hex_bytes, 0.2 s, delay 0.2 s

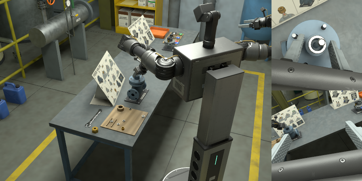R 749 725 1936, -79 29 54, 57 4 82, 110. L 4 1124 1920, -36 81 47, 79 0 61, 50. Base. Camera 2118, 0 55 83, 100 0 0

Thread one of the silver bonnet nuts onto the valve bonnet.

8008008008008008000008B179B6838037A57598C0800800800
